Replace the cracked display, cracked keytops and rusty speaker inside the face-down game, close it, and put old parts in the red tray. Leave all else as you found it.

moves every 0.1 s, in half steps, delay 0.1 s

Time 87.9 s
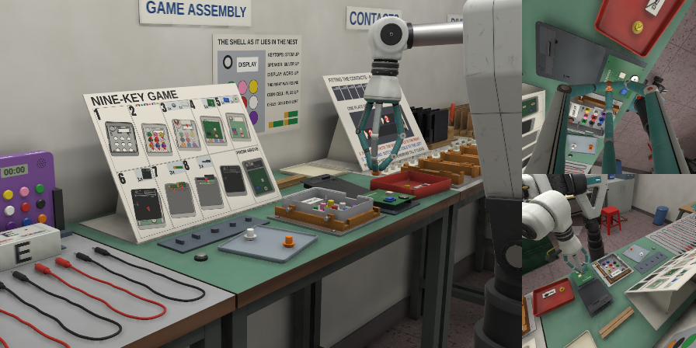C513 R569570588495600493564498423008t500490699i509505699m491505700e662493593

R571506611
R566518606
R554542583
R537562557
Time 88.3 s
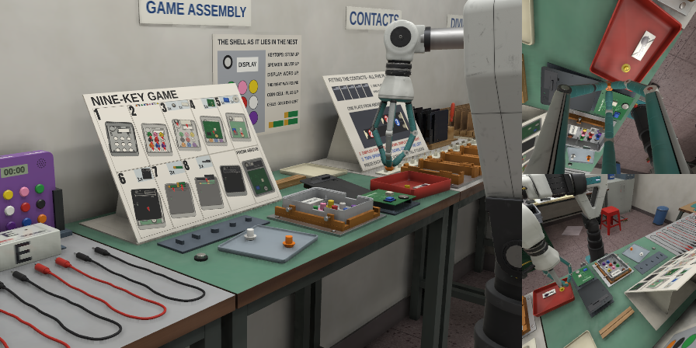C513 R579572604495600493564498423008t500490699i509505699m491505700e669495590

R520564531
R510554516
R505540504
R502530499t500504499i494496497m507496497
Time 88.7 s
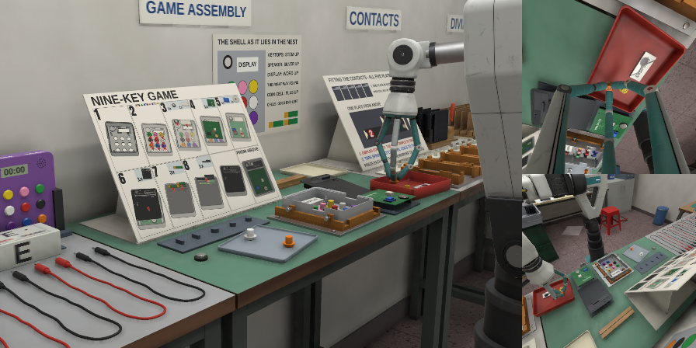C513 R583582610495600494564498423008t500490699i509505699m491505700e671498589

R501518496t500501500i498499499m502499499
Rt500499500i500501500m499500500
Ri501501500m499501500
Rt500498500i502501500m499501500
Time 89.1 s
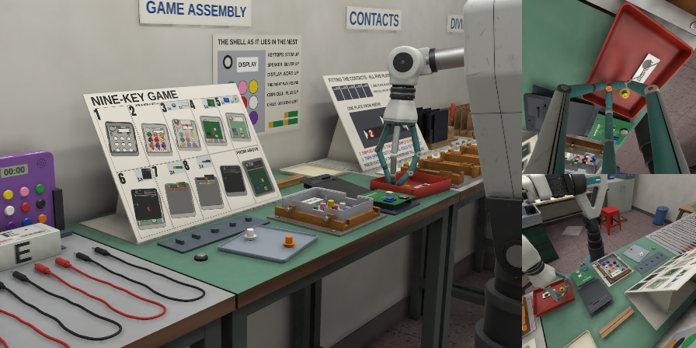C513 R583586611495600494564498423011t500488699i510506699m490506700e671498589

R501498498t500498500i502501500m498501500
Rt500497500i502501500m498501500
Rm497501500
hold
Rt500499500
hold
Ri501500500
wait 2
R499486498
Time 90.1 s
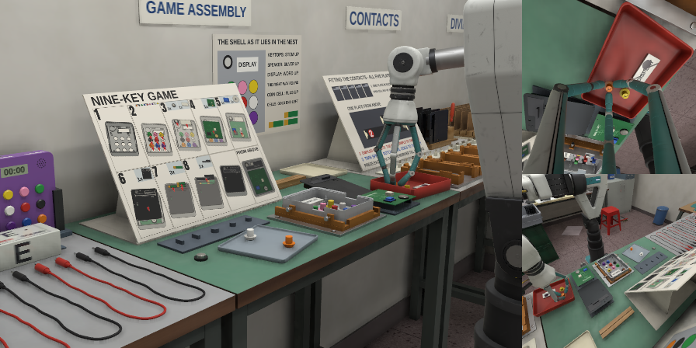C513 R583586611495600494564499423019t500484699i514508699m486508700e671498589

R499474498
R497458495e504488499
R493446488
R481432467
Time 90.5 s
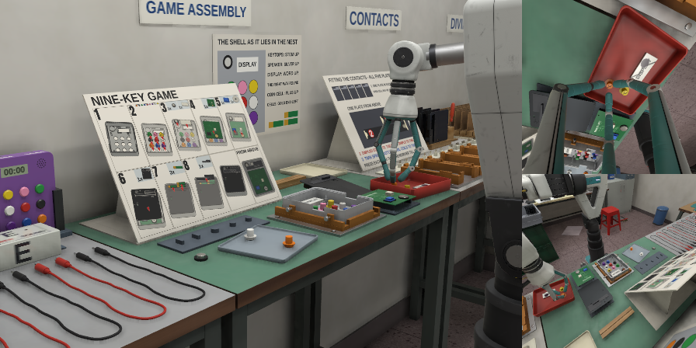C513 R583582611495600494564499423019t500484699i514508699m486508700e671498589

R467424444
R448438417500500500500
R433460398
R424482385e439480528
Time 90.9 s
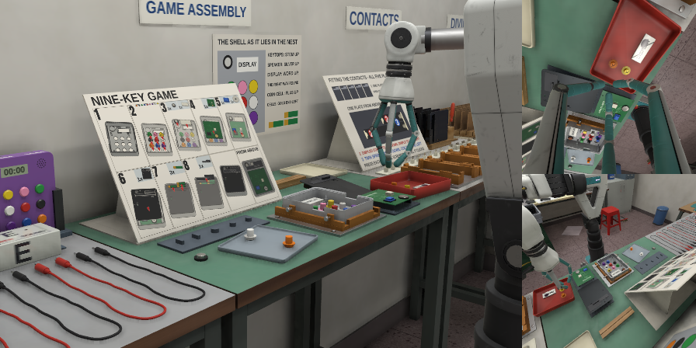C513 R577571601495600495564499423019t500484699i514508699m486508700e669495590

R421494380e431478529
R422496378e422474529
R422496378
R422498378
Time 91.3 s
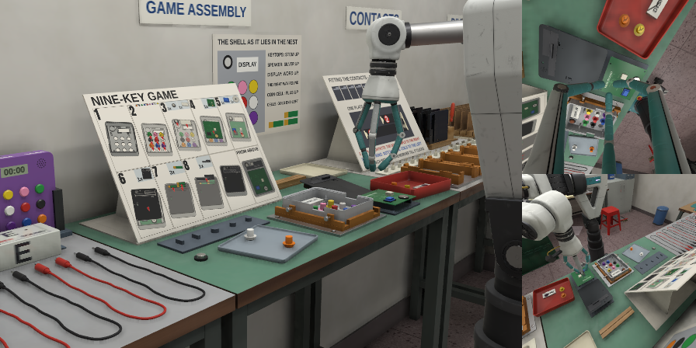C513 R564570582495600495564499423019t500484699i514508699m486508700e657491595

R422498378
R421498380e386478518
R421496380e378474511
R422498378
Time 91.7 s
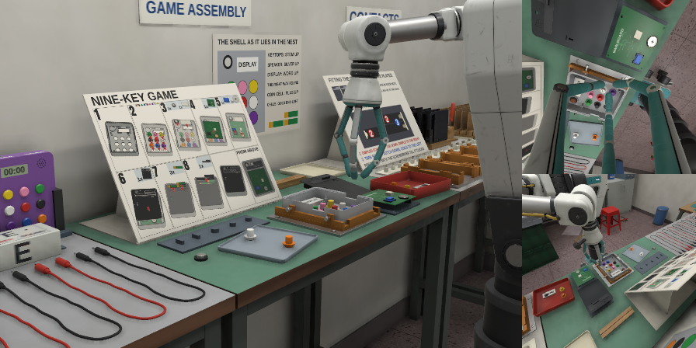C513 R549570560495600495564499423019t500484699i514508699m486508700e632486600

R424498379
R422498378
R424498379e361484477
R422498378
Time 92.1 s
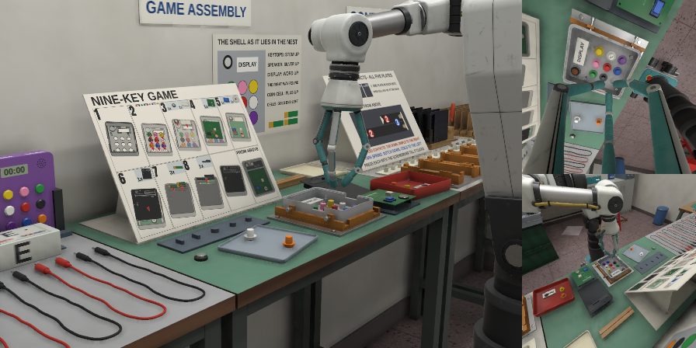C513 R537570542495600495564499423019t500484699i514508699m486508700e613483599

R421498380
R421498380
R425502381
R431512391e386504442
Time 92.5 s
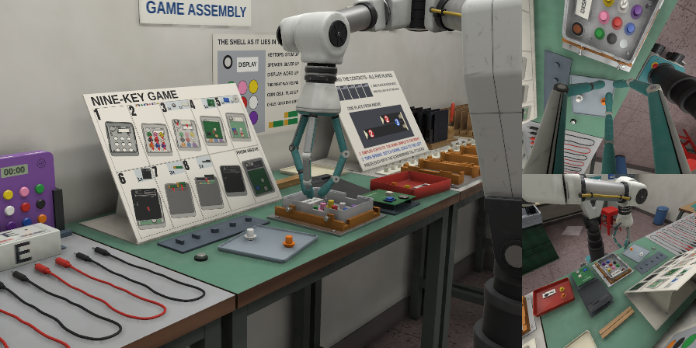C513 R522570520496600494564499423019t500484699i514508699m486508700e583481589

R440522407e407508449
R460530433
R475528459
R489520480
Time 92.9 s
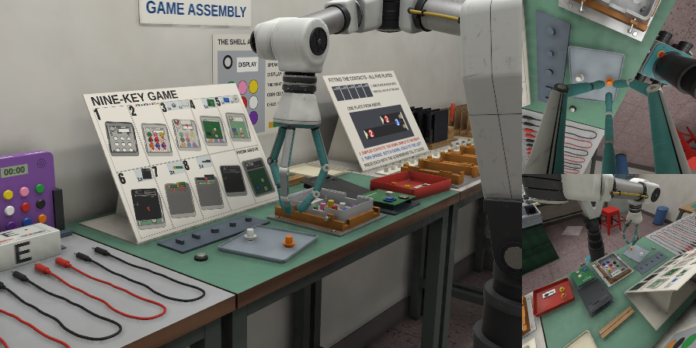C513 R514574508495600494564499423019t500484699i514508699m486508700e569482581

hold
hold
hold
hold
R501512496
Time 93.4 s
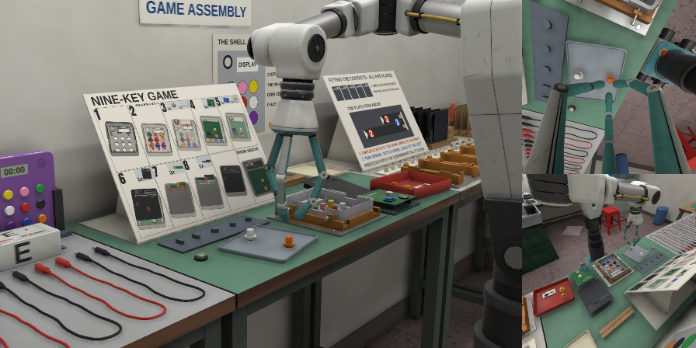C513 R513576507495600494564499423019t500484699i514508699m486508700e568483581

R500528494
R500540492
R500544494
R502538494
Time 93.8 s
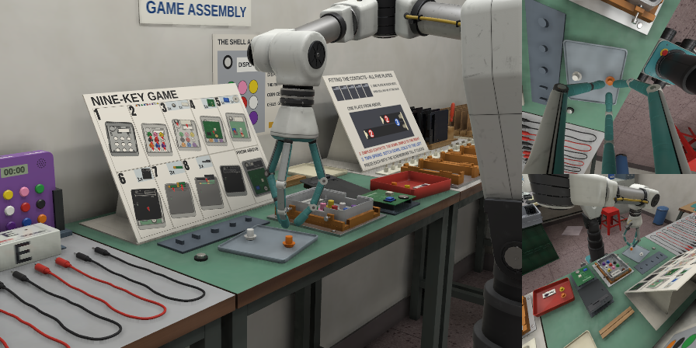C513 R513579506495600494564499423019t500484699i514507699m486508700e567485581

R501532496
hold
R501510498
hold
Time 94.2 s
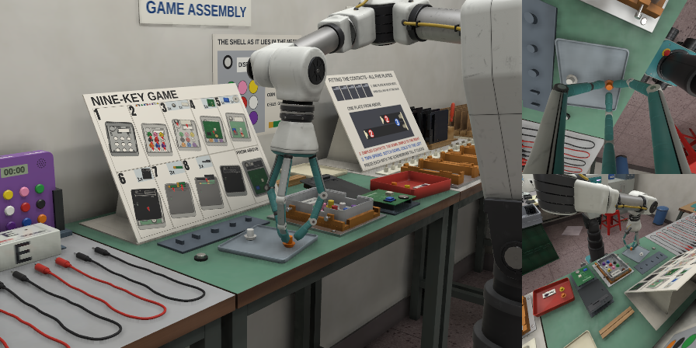C513 R513585506495600494564499423019t500484699i514508699m486508700e566488580

hold
hold
Rt500502500i498499500m503498500
Rt500505500i496498500m505497500
Rm505497500
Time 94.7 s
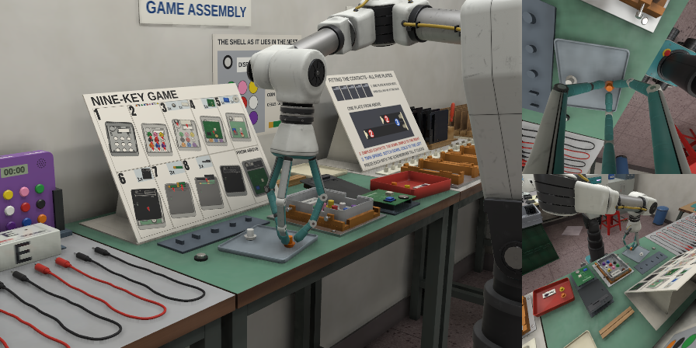C513 R513586506495600494564499423016t500485699i513507699m488507700e566489580

Rt500505500i496498500m505497500
Rt500501500i499500500m502499499
Rt500504498i494497498m507496497
Rt500507497i491495496m510495495
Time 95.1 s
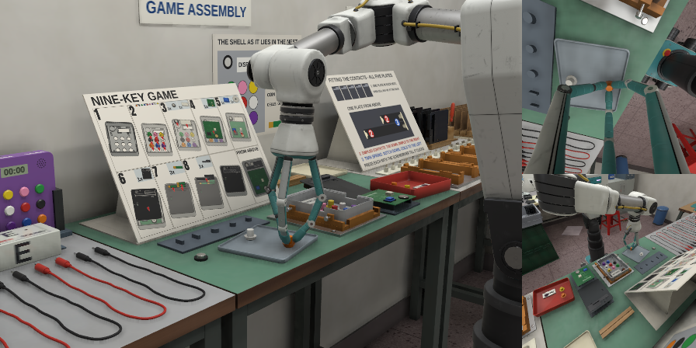C513 R513586506495600494564499423010t500489700i511506700m490505700e566489580

Rm509495496
Rt500506498
hold
hold
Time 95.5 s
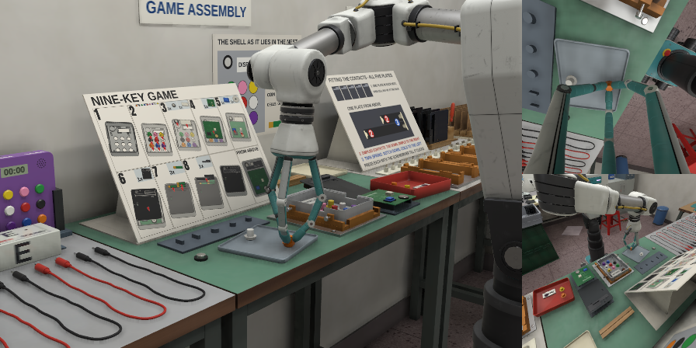C513 R513586506495600494564499423008t500489699i510506699m491505699e566489580

R501488498
R501474498
R505450504
R511432512
R529422534
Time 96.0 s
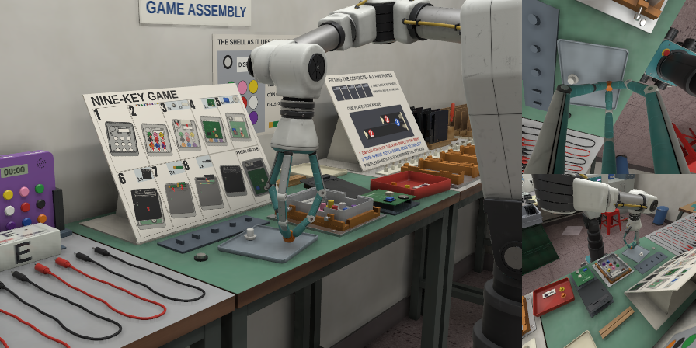C513 R514582506495600494564499423008t500489699i510506699m491505699e567487581

R549428561e586458547
R567450583
R577472598
R581490604
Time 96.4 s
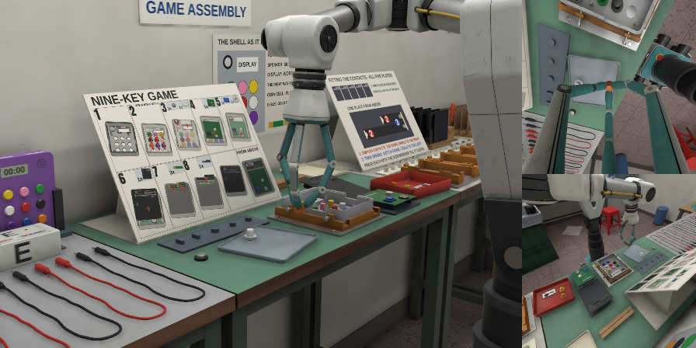C513 R520571515494600494564499423008t500489699i510506699m491505699e579480587

R583500605
R576512594501502498500
R564522578
R544526555e580518520
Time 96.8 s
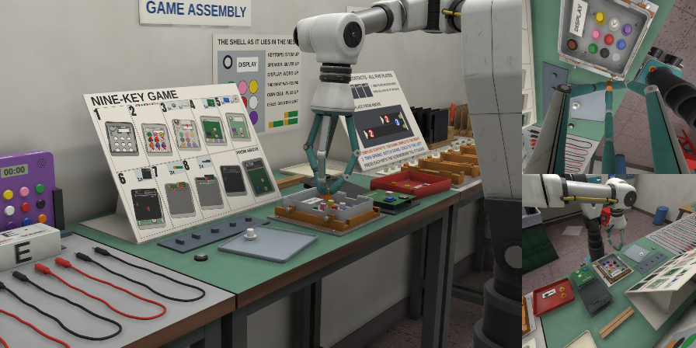C513 R534570533494600494563499423008t500490699i510506699m491505699e602482597

R527524533
R512516514
hold
hold
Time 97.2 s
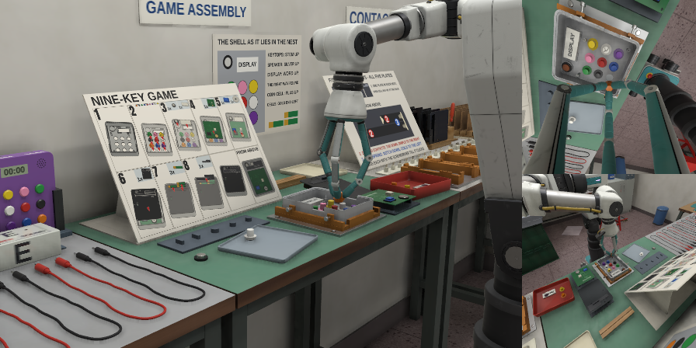C513 R540575541495600494563498422008t500490699i510506699m491505699e612485599

hold
hold
R499508498
R499520498
R499530498
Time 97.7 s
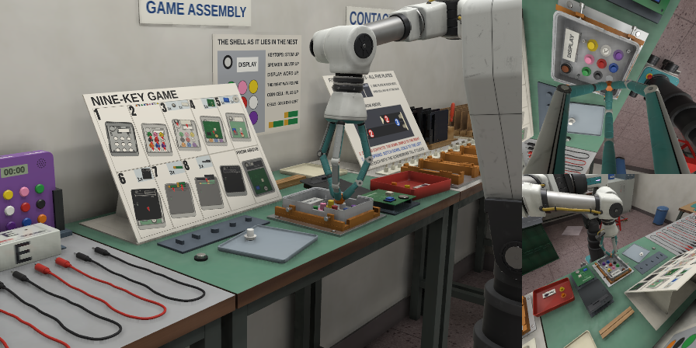C513 R540575541495600494563499422008t500490699i510506699m491505699e611485599

R501534498
R501530498
R501526498
R501518498
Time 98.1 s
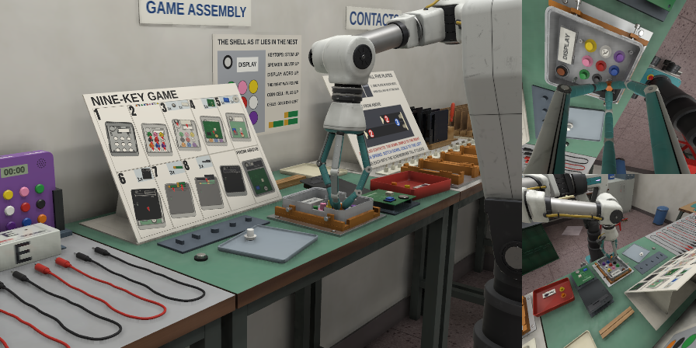C513 R540581541495600494563498422008t500490699i510506699m491505699e610488599

R501514496i492494496m508496497
hold
hold
hold
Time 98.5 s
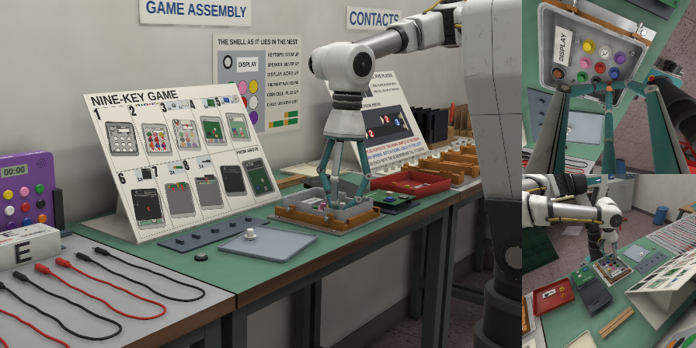C513 R540584541495600494563498422008t500489699i510505699m491505699e610489599

hold
Rt500503499i496497499m504498499
Rt500501500i499500500m500500501
Rt500499500i501500500m499500500
Rt500498500i501501500m499501500
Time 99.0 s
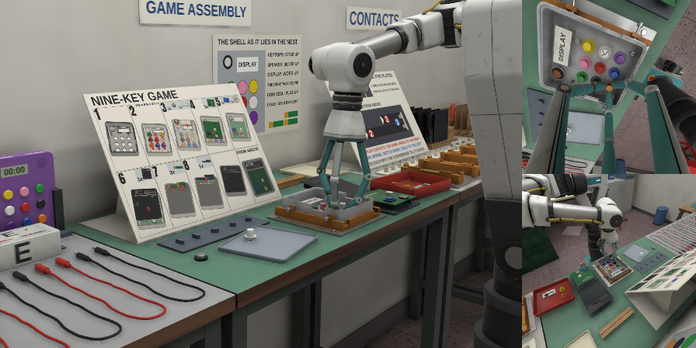C513 R540584541495600494563498422010t500489699i511506699m491505700e610490599

Rt500498499i502501499m498501499
Rt500499500
hold
hold
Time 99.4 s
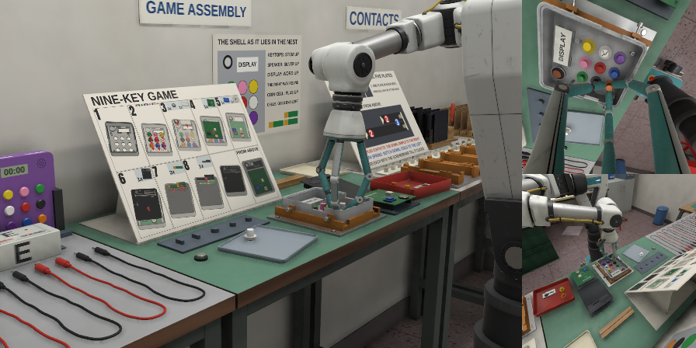C513 R540584541495600494563498422014t500487699i512506698m489506699e610490599

R499494498i501500501
R499484498
R501470498
R501456502502502499500t500499500i499500500m498501500
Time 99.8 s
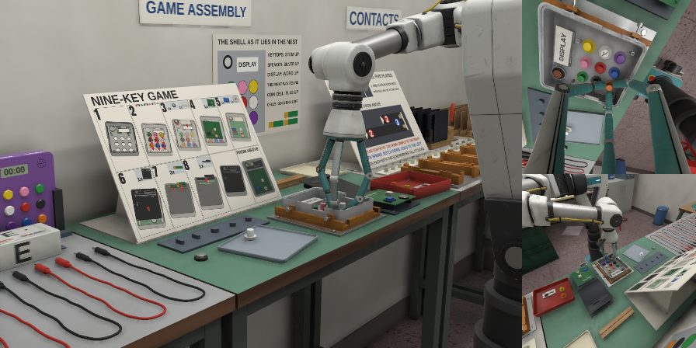C513 R540583541495600494563498422015t500487699i513507699m489506699e610489599

R506442516505504497500e518468497
R509430538508510494500t500499500i500501500e532462499
R516440559509512492500e544470501
R520470573507512492500e548488502
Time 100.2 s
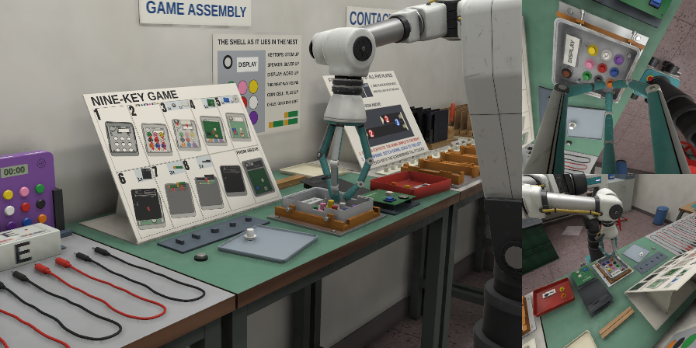C513 R541573545497600497560500420017t500486699i513507699m487507699e614483599

R520502567506508494500t500502499i497499499m502499499
R512518550t500506498i492496497m508496497
R509520526t500501500i499499500m501499500
Rt500503499i496498499m504497499
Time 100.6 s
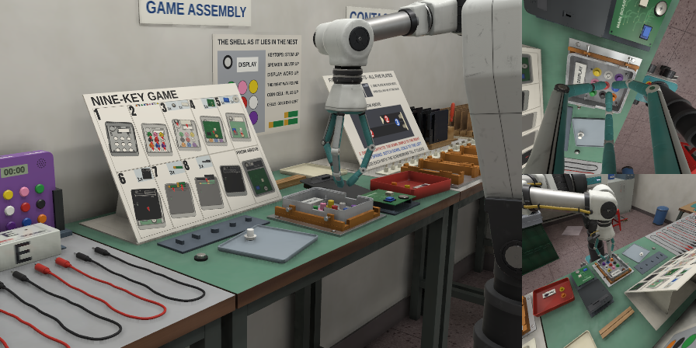C513 R544573556500600500557500418007t500490698i508505697m492505697e620484599

R501504502t500496502i504502502m496502502
hold
hold
hold
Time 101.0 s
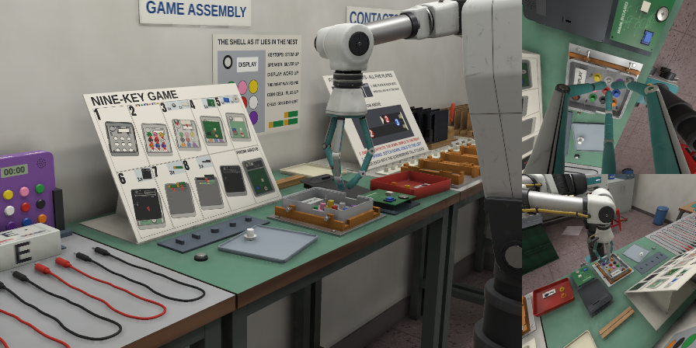C513 R544574557500600500557500418013t500486700i511506699m489506699e620484600

R499512498
R499526498
R499538498
R499542496
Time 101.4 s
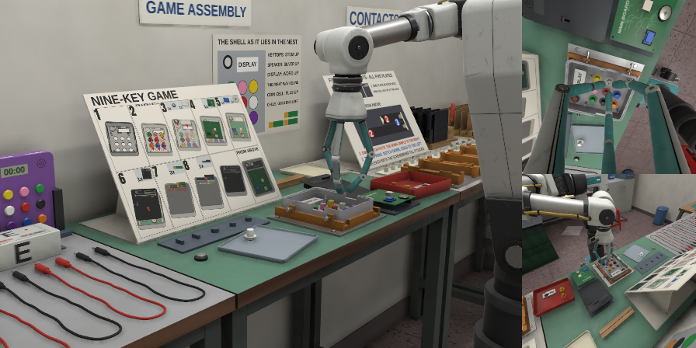C513 R544577557500600500557500418015t500486700i512507699m488507699e619485600

R499538496
R501530496
R501518498
R501508498
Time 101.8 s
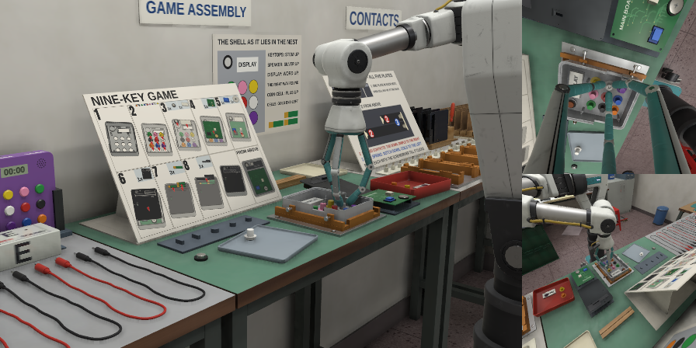C513 R544584557500600500557500418015t500486700i512507699m488507699e618489600

hold
hold
hold
hold
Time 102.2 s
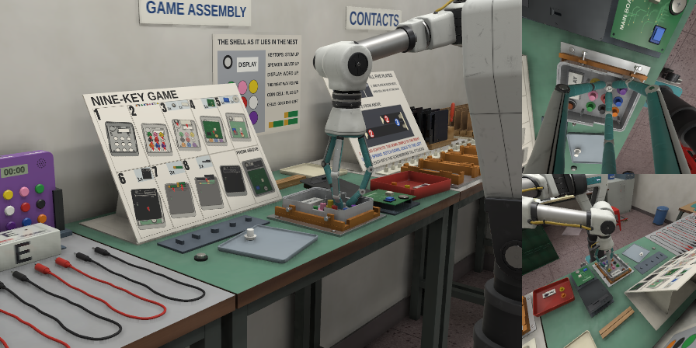C513 R544584557500600500557500418015t500486700i512507699m488507699e618489600

hold
Rt500506499i496498500m504498500
hold
Rt500505500i496498500m504498500
Rt500502499i496498498m504498498
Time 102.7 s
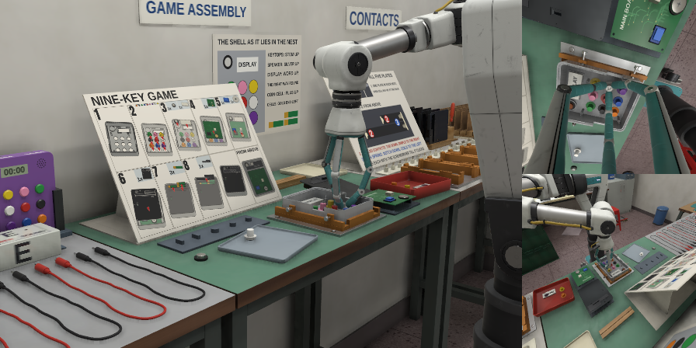C513 R544584557500600500557500418010t500489700i510506700m490506700e618489600

Rt500506497i491494496m509495496
hold
Ri492495497
hold
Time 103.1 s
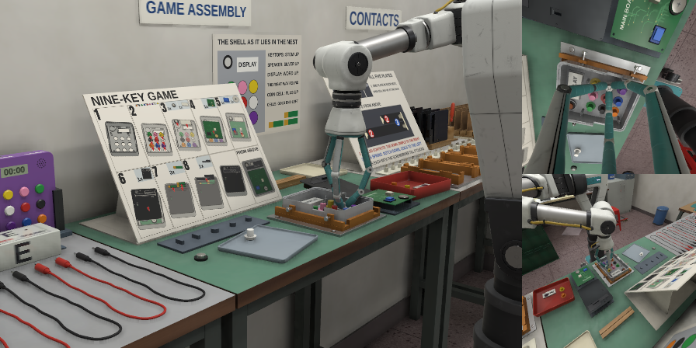C513 R544584557500600500557500418009t500490699i509505699m491506699e618489600

hold
R499488498
R501474498
R503452503
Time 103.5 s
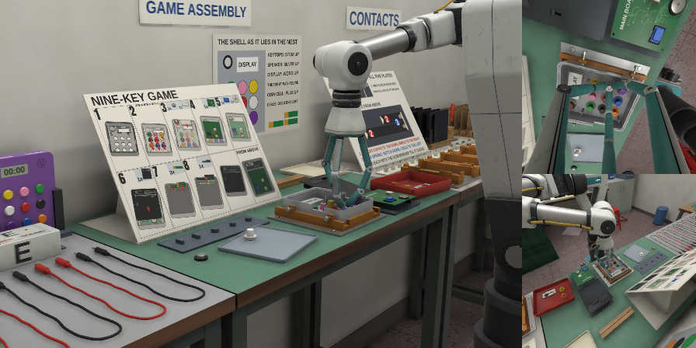C513 R544584557500600500557500418009t500490699i509505699m491506699e618489600

R511436512e534470498
R531432536
R553436566
R571456588
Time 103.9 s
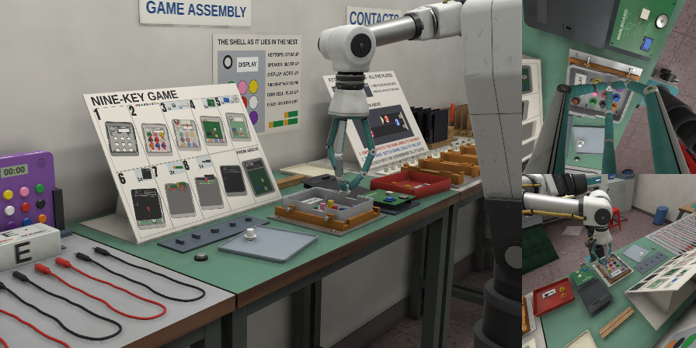C513 R548573562500600500557501418009t500490699i509505699m491506699e627484600

R582476602
R585492607
R586498610
R586498610501500498500e613526472
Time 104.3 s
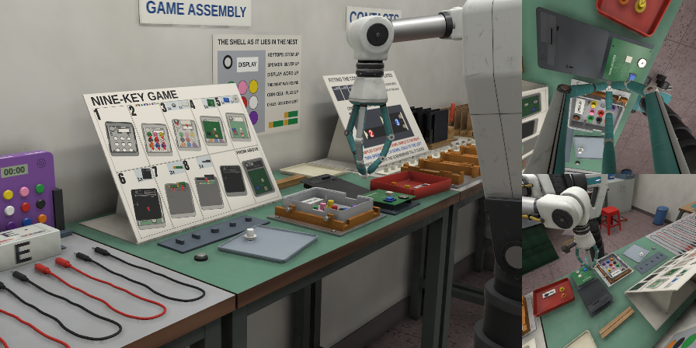C513 R560570578499600500557500418009t500490699i509505699m491506699e644487598

R586498610e602524468
R586496608e591522467
R586498608e581524466
R586504608
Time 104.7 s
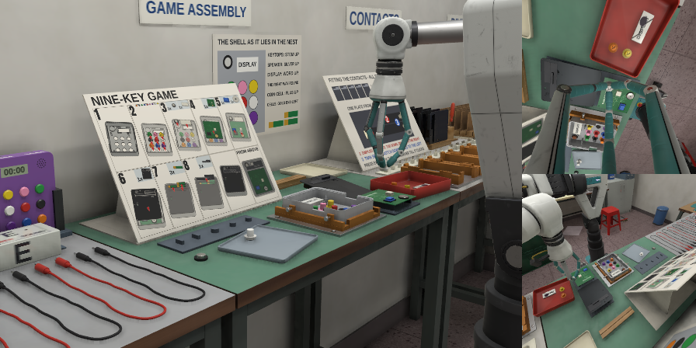C513 R576570599500600499557500418009t500490699i509505699m491506699e665492592

R583512605
R568538585
R552560564
R531568536
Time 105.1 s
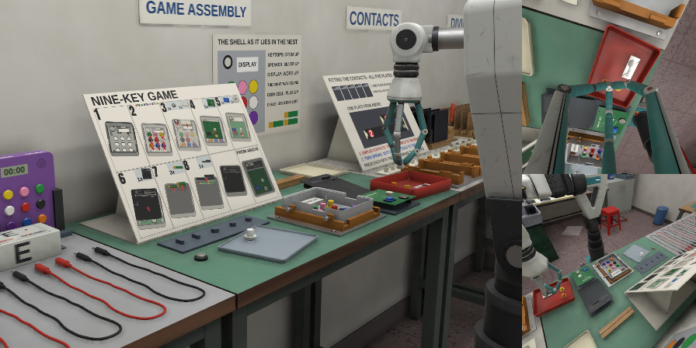C513 R589575615500600499557499418009t500490699i509505699m491506699e673496588

R515558519
R506544506t500505499i491496496m508495497
R502532499t500503499i493497497m506496497
R501518496t500501499i498499499m502499499
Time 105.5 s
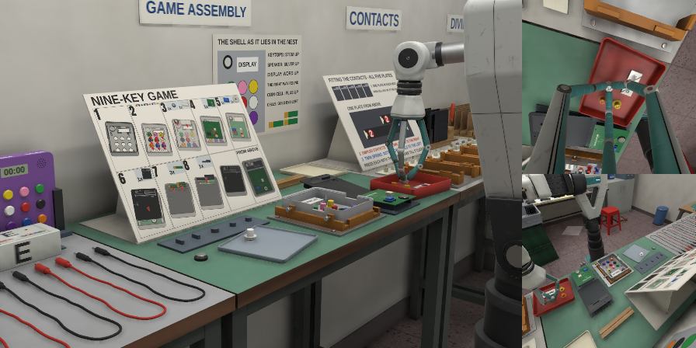C513 R591584618500600500557500418009t500490699i509506699m490505699e674497587

Rt500500499i501500501m500501500
Rt500499500i502501500m499501500
Rt500498500i502501500m499501500
Rt500497500i502501500m498501500
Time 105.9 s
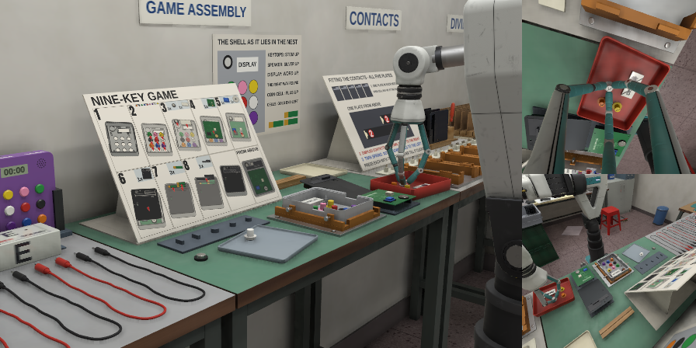C513 R591586617500600500557500418012t500488699i511506699m489506699e673498587

Rt500498500i502501500
Rt500498501i502501500m498501500
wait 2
R501488498t500499500
R499476498
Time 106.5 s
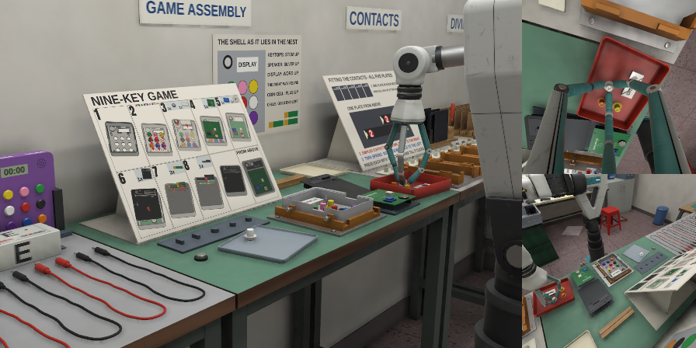C513 R591586617500600500557500418018t500485699i514508699m487508699e674498587

R497458495
R491446487
R476430470
R454422451
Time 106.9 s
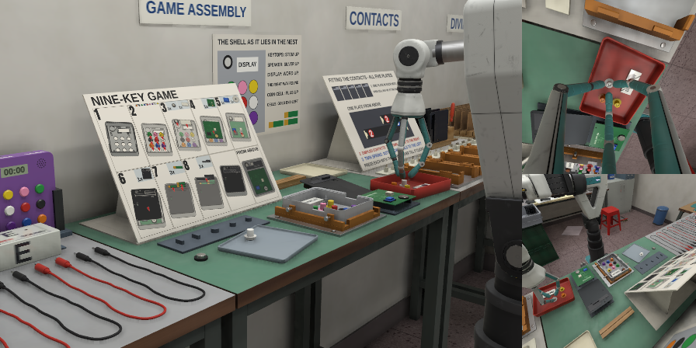C513 R590579617500600500557500418019t500484699i514508699m487508699e674497587

R432438427e460476523
R415462407e441468530
R408484397
R403492393
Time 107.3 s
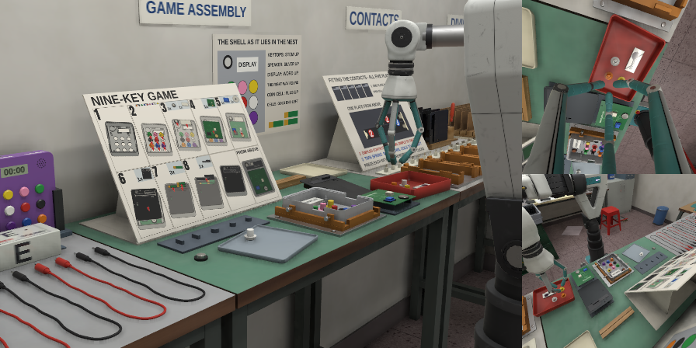C513 R581571607500600500557500418019t500484699i514508699m487508699e668493590

R403496393
R403498391
R403498391e394474526
R403498391
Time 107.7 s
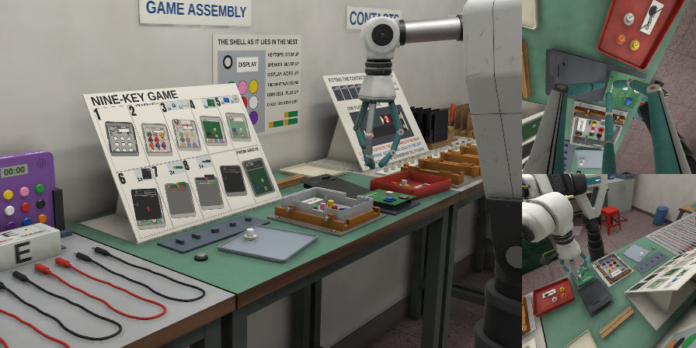C513 R565570590501600501557500418019t500484699i514508699m487508699e652489596

R403498393
R403498393
R403498391e374484504
R403498391e368480494
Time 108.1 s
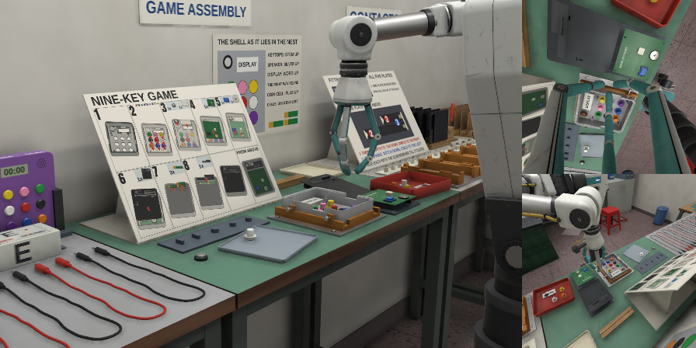C513 R548570572501600501557500418019t500484699i514508699m487508699e631484599

R401496393
R403496393
R403498391
R403498391
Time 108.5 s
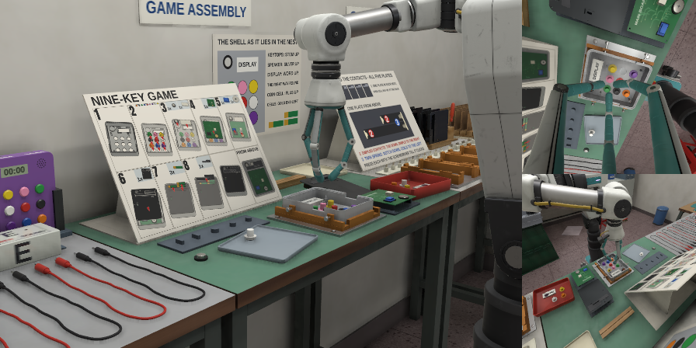C513 R531570555501600500557500418019t500484699i514508699m487508699e606481597

R403498393e374494454
R403498393
R405498394
R405502394499502502500
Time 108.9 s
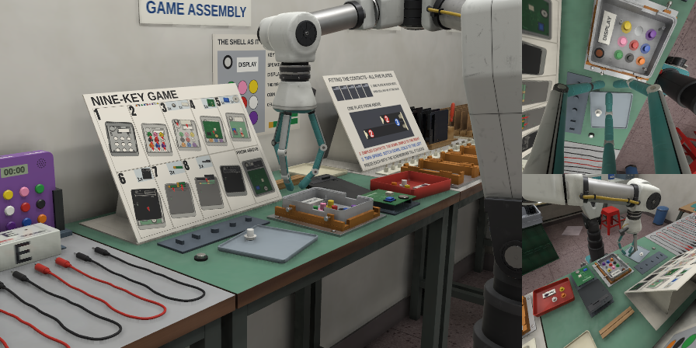C513 R515570537501600500557500418019t500484699i514508699m487508699e583479589

R413512402
R426524415
R449530441
R469528464
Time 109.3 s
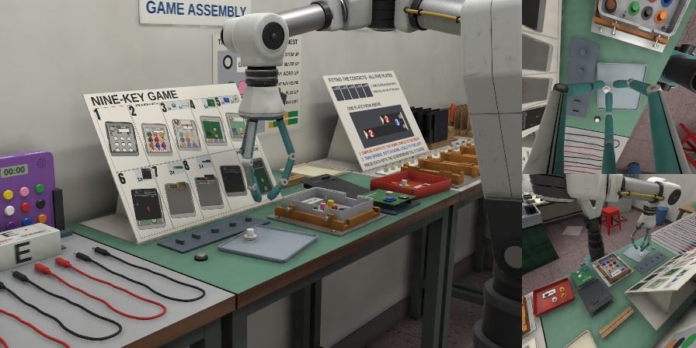C513 R500572521501600500556500417019t500484699i514508699m487508699e565481578

R486518483
R496508493
R499502496
hold
